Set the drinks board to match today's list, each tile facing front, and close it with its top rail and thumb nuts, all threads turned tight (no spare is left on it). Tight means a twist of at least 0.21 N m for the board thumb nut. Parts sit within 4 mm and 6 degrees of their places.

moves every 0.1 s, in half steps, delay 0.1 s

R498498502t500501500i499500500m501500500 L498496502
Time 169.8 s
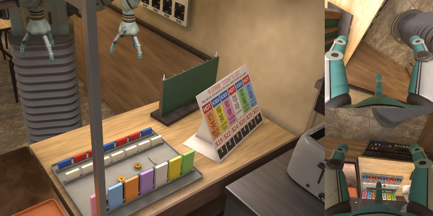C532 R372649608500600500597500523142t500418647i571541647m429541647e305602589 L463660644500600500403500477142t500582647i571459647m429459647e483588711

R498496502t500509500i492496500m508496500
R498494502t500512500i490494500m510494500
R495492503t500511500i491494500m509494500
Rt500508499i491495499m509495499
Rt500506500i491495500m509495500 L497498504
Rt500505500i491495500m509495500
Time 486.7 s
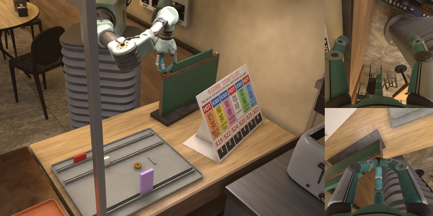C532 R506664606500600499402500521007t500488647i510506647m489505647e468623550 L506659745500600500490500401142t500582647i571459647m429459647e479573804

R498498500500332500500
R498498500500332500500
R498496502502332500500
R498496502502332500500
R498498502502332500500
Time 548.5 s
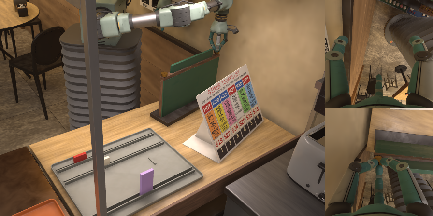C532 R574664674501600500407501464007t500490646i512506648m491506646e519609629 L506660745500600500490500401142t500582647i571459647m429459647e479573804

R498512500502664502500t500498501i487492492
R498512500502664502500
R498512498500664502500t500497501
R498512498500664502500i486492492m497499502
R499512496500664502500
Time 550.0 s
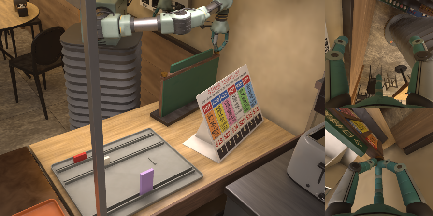C532 R574664675500600500540500592005t500487648i506504645m489505648e520616630 L506660745500600500490500401142t500582647i571459647m429459647e479572803

R494500497500344500500t500501499m499500499
R496500497500340500500m501502499
R496498499500340500500
R496498499500340500500t500502499
R496498499500340500500m501502500
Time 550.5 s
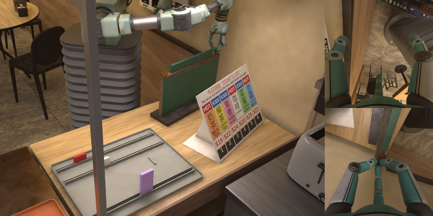C532 R574664675500600500451500587008t500487648i510506646m489504647e520613629 L506660745500600500490500401142t500582647i571459647m429459647e479572804

R496498497500340500500
R494498499500340500500t500503498
R494498499500340500500m501501500e499496508
R494496499500340500500
R494498497500340500500t500504498
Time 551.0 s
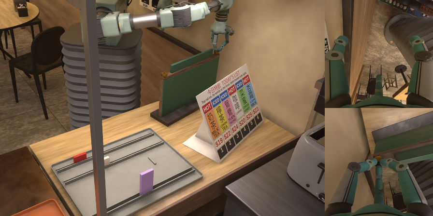C532 R574664675500600500400500491008t500486647i510506646m490506646e519610629 L506660745500600500490500401142t500582647i571459647m429459647e479572804

R494496497500340500500m500499500
R494496497500340500500t500505498
R494496497500340500500
R494498497500346500500
R496506497500386500500t500501500
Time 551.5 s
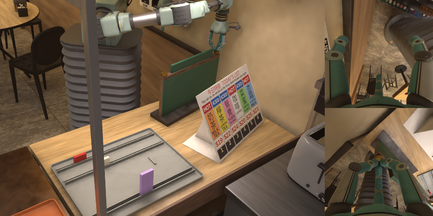C532 R574664675500600500449500414006t500490646i510506646m490505646e519607630 L506660745500600500490500401142t500582647i571459647m429459647e479572804

R496512497500432500500t500498501
R498512498
Rm500501501
Rt500498501m500502501
hold
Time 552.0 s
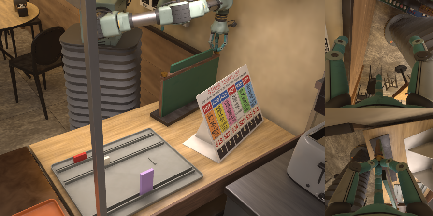C532 R574664675500600500497500400005t500490646i509506646m490504646e519607630 L506659745500600500490500401142t500582647i571459647m429459647e479572804

Rt500497501i502500501m501503501
hold
R498510498500508500500
R498510498500546500500t500497502
R498510498500592500500t500497502i502499502m501504502
R498510498500630500500i502500502
R499512496500652500500t500496502e506524501
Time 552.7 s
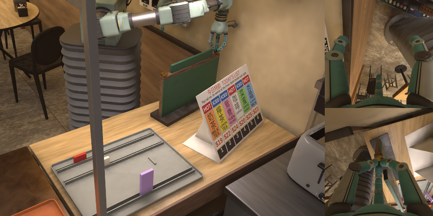C532 R574664675500600500481500402005t500490646i509506646m491505646e519607630 L506660745500600500490500401142t500582647i571459647m429459647e479573804

R499512496500660500500i502501501m499503501e506526501
R499512496502662500500e508530499
R497512495500664500500m498502501
R497512495500664500500i502502501
R497512495500664502500m497502501
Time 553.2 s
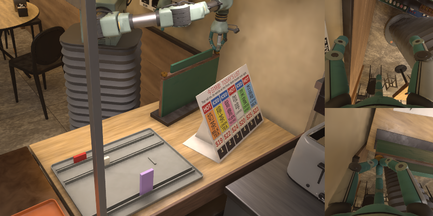C532 R574664675500600500407501463006t500489647i510504647m492506647e519610630 L506660745500600500490500401142t500582647i571459647m429459647e479572804

R497512493500664502500
R495512493500664502500i502503501
R495512493500664502500
R493512495500664502500m497502501
R493512495502664502500e505534505
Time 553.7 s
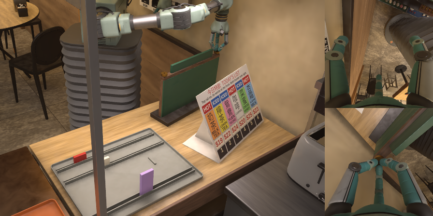C532 R574664675501600500422501563006t500489647i510505646m491506646e520612629 L506660745500600500490500401142t500582647i571459647m429459647e479572804

R493512495502664502500t500496501i502503501m497501501
R492512497502664502500i502502502
R492512497500664502500i503502502
R494510497500656502500t500496502m499501502
R494504497500618502500m499500502
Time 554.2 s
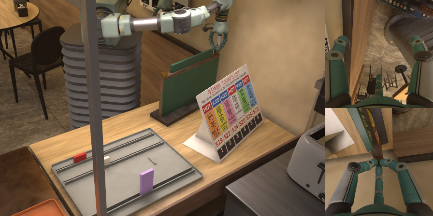C532 R574664675501600500516500599007t500488646i509506646m489507646e520616629 L506660745500600500490500401142t500582647i571459647m429459647e479572804

R494498497500564502500
R494498497500486502500
R494498497500422500500t500499501m499499501
R494500497500376500500t500502499m499498500
R494500497500354500500t500503499m500499500
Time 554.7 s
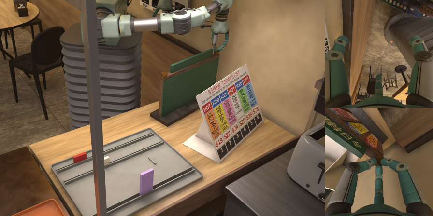C532 R574664675500600500547500588011t500485648i511507648m489506648e520616630 L506660745500600500490500401142t500582647i571459647m429459647e479572804

R496500497500344500500t500503499
R497500495500340500500i501498500
R497500495500340500500m501501499e499494504
R497500495500340500500i501497500
R496500497500340500500m501501499
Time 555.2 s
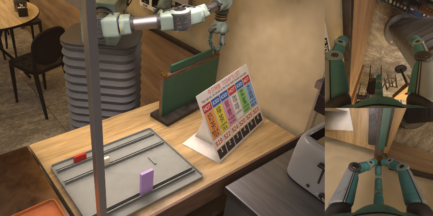C532 R574664675501600500452500587008t500488647i511508647m489505647e520613629 L506660745500600500490500401142t500582647i571459647m429459647e479572804

R497498495500340500500
R496498497500340500500i501498500
R496498497500340500500
R498498498500340500500
R498498498500340500500
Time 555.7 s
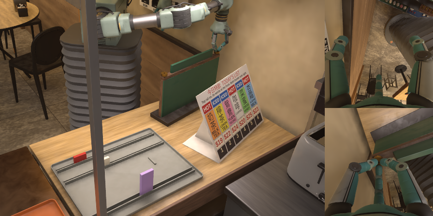C532 R574664675500600500400500501007t500489647i510505647m490506646e519610629 L506660745500600500490500401142t500582647i571459647m429459647e479572804

R496498497500338500500
R496498497500338500500
R496498499502338500500i500500499
R496500499502348500500i500501500
R496506497502386500500i499501500
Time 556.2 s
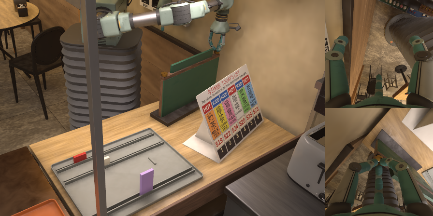C532 R574664675499600500450499414007t500489647i511505647m490506646e519607630 L506660745500600500490500401142t500582647i571459647m429459647e479572804

R494510497t500499500
R494512497500470500500
hold
hold
hold
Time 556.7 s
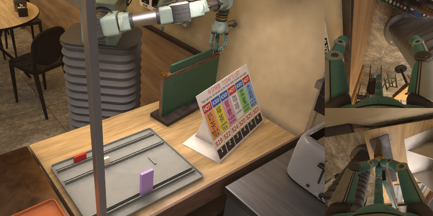C532 R574664675500600500497500400006t500489646i510506646m490505646e519606630 L506660745500600500490500401142t500582647i571459647m429459647e479572804

Ri501500501m500501501
Rt500498501
R494512499500508502500
R494512499500548500500e506520503
R494512499500596500500e506524501
R496512499500634500500
R496512499502656502500
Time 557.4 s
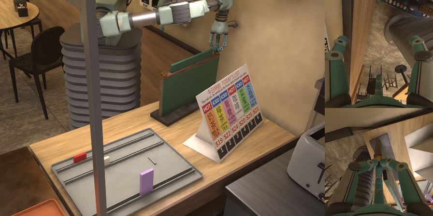C532 R574664675500600500480500402006t500489646i510505646m491505646e519607630 L506660745500600500490500401142t500582647i571459647m429459647e479572804

R496512497502664502500
R496512497502666502500
R496512497500668502500t500498501i500501501m498501501
R496512497500668500500
R496512497500668500500i500502501
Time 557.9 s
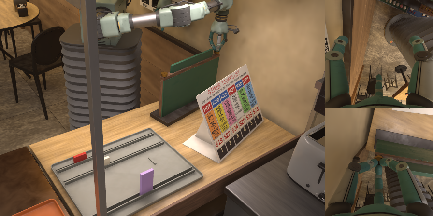C532 R574664675500600500406500466006t500489646i510505646m491505646e519609630 L506660745500600500490500401142t500582647i571459647m429459647e479572804

R496512497500668500500e504534501
R497512495502668502500m498502502e506532503
R497512495502668502500e505532505
R497512495502668502500t500498502i501503502e503528505
R495512495500668502500e505532507
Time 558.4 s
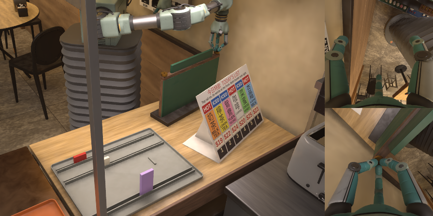C532 R574664675501600500426500567006t500489646i510505646m491505646e520613629 L506660745500600500490500401142t500582647i571459647m429459647e479572804

R495512495500668502500m498503502e503528507
R494512497500660502500e503528509
R494506497500620502500t500497501e501520508
R494500497500570502500t500494501i504504501m495504501
R494498497500512502500t500484501i513509501m486508501
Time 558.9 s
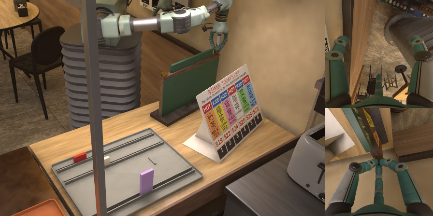C532 R574664675501600500512500599005t500489647i509505647m490506647e520616630 L506660745500600500490500401142t500582647i571459647m429459647e479573804

R496498497500470500500t500477500i520513500m480512500
R496498497500444500500t500485499i521512499m479512499
R496496497500430500500t500496499i510505499m489506499
R494496497500426500500i500499499m500499499
R494496497500424500500i496496500m505496500
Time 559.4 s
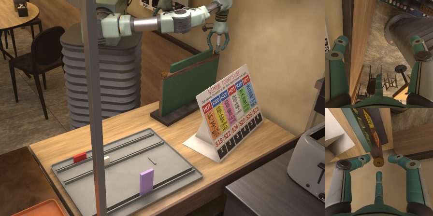C532 R574665675500600500507500600050t500469647i529518646m470518646e520615630 L506660745500600500490500401142t500582647i571459647m429459647e479573804

R496498497500424500500
R496498497500424500500t500501500
R496498497500424500500
R496498497500424500500
R496496497502422500500
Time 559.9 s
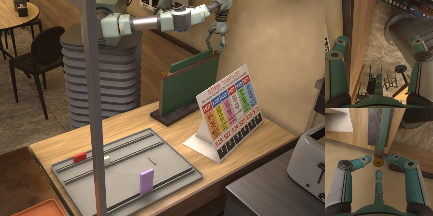C532 R574664675500600500458500591041t500472647i525514646m475514646e520613630 L506660745500600500490500401142t500582647i571459647m429459647e479573804

R496498497502426500500
R496504497500446500500
R496514497500468500500
R496520497
R496522497
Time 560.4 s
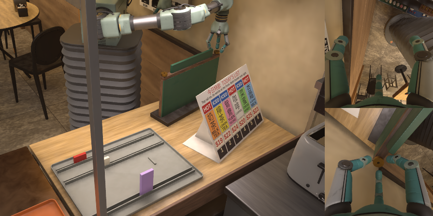C532 R574665675500600500424500566040t500472647i525514646m475514646e520612629 L506660745500600500490500401142t500582647i571459647m429459647e479573804

R496514497
hold
hold
hold
Rt500505499i497499500m503498500
Rt500506499i491495500m509495500
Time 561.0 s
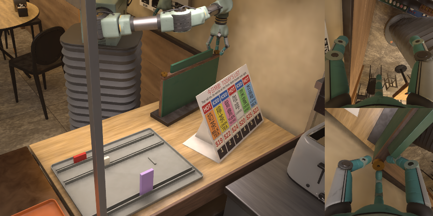C532 R574668675500600500423500564040t500472647i525514646m475514646e520614629 L506660745500600500490500401142t500582647i571459647m429459647e479573804

Rt500505500
Rt500504500i496498500m504498500
Rt500504500i497498500
Rt500507497i491494495m510494495
Rt500515493i480489489m521488488
Rt500515492i480488488m522487487
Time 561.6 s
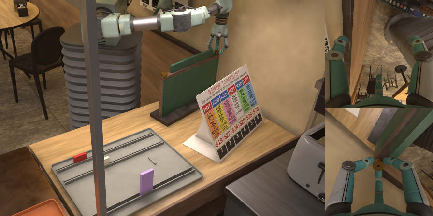C532 R574668675500600500423500564025t500479647i517510646m482511647e520614629 L506660745500600500490500401142t500582647i571459647m429459647e479573804

R496498497500502498500t500514493i482490489m520489488
R496498497500516498500t500513494i482491490m519489489
R496498497500534498500
R496496497500548500500
R496496497500554500500
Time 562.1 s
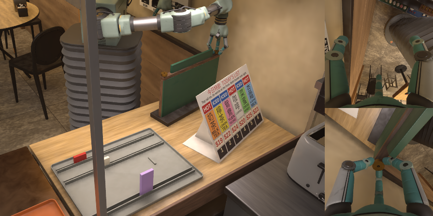C532 R574668675501600500429500571022t500480646i516508646m483510646e520615628 L506660745500600500490500401142t500582647i571459647m429459647e479573804

R496496497500556500500
R496498497500558500500
R496496497500558500500
R496496497500558500500
R496496497500558500500i481493490m518488489e501516508
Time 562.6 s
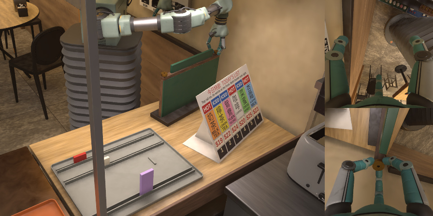C532 R574668675500600500457500590022t500480646i516508646m483510646e520615629 L506660745500600500490500401142t500582647i571459647m429459647e479573804

R496496497500558500500
R496496497500558500500
R496498497500558500500
R496498497500558498500
R496496497500558498500
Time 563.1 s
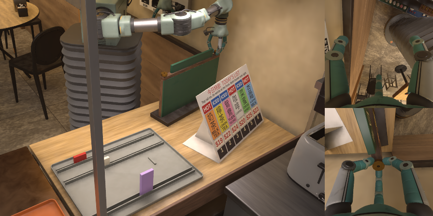C532 R574668675500600500498500600022t500480646i516509646m483510646e520618629 L506660745500600500490500401142t500582647i571459647m429459647e479572804

R496496497500558500500
R497496495500554500500
R497496495500540500500
hold
Rt500515493i479492488m521486487
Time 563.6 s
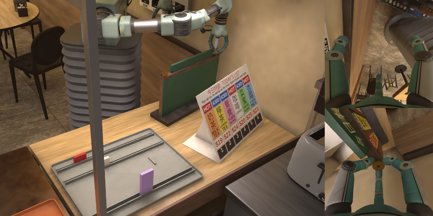C532 R574668675500600500531500595022t500480646i516509646m483510646e521619629 L506660745500600500490500401142t500582647i571459647m429459647e479572804

Rt500517491i476490486m523485485
Rt500519490i474489484m525484483
hold
Rt500514493i480491489m520487488
Rt500505498i493497497m507495497
Rt500499500i501500500m499500500
Rt500498500i502501500m498501500
R494498497t500497500i502501500m497501500
Rt500496500i503502500m497501500
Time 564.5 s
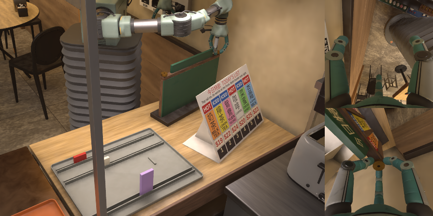C532 R574668675500600500534500594026t500479646i518510646m482511646e521619629 L506660745500600500490500401142t500582647i571459647m429459647e479572804

Rt500493501i508504500m493503500
R496498499i507504500
hold
Rt500498500
R496498497500492500500
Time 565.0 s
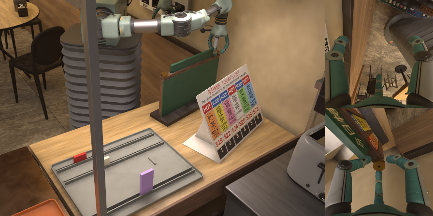C532 R574668675500600500534500594041t500472646i525514646m475514646e521619629 L506660745500600500490500401142t500582647i571459647m429459647e479572804

R496498497500456500500t500499500
R496498497500412500500
R496496497500374500500
R496496497500356500500
R496496497500348500500
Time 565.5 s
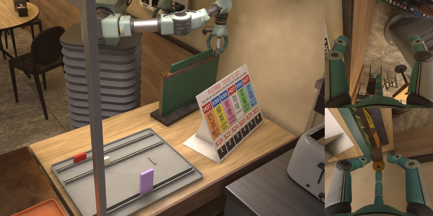C532 R574668675500600500500500600043t500470646i526515646m474515646e520618629 L506660745500600500490500401142t500582647i571459647m429459647e479572804

R496498497502354500500
R496498497502390500500
hold
hold
hold
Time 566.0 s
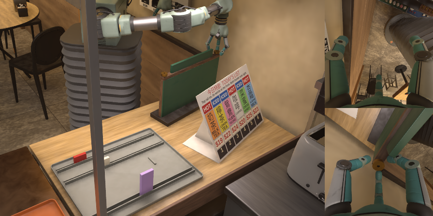C532 R574668675500600500426500567043t500470646i526515646m474515646e520614629 L506660745500600500490500401142t500582647i571459647m429459647e479572804

hold
Ri500500501
Rt500504500i497498500m503499500
Rt500511500i491494500m510495500
Rt500507500i495497500m505497500
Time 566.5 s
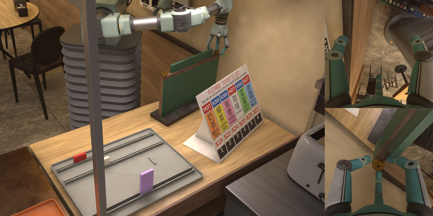C532 R574668675500600500423500564040t500472646i525514646m475514646e520614629 L506660745500600500490500401142t500582647i571459647m429459647e479572804

Rt500507498i490494497m510494497
Rt500515493i479488489m520488489
Rt500522488i472484481m528484481
R496496497500502498500t500519490i478487486m523486485
R496496497500516498500t500517492i481489489m520487488
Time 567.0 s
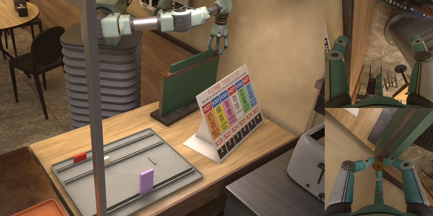C532 R574669675500600500423500564022t500480645i516509644m484510645e520614629 L506660745500600500490500401142t500582647i571459647m429459647e479572804

R496494497500532500500
R496494497500548500500
R496496497500554500500i481488488
R496496497500558500500
R496496497500558500500
